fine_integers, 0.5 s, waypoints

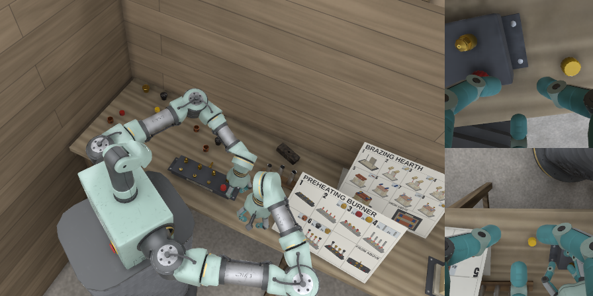R 375 -219 1112, 0 0 -100, 0 100 0, 41, tips 0 -29 147, 25 14 147, -25 14 147. L 461 -30 945, -1 3 -100, 75 -66 -2, 41, tips 0 29 147, 25 -14 147, -25 -15 146. Base. Camera -100 -503 2232, 40 42 -81, 81 -58 10
37480,-21892,111186,-32,-31390,-29,4114,0,-2869,14678,2469,1425,14666,-2470,1424,14666,46096,-3047,94545,-28360,-12890,-48,4147,0,2869,14657,2482,-1417,14687,-2499,-1458,14637,0,0,0

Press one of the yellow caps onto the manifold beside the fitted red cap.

37505,-21962,111164,-33,-31388,-26,4123,0,-2866,14683,2485,1453,14720,-2486,1452,14720,48760,-10089,91028,-24310,-19944,44,4159,0,2879,14656,2499,-1414,14682,-2529,-1432,14707,2,11,5
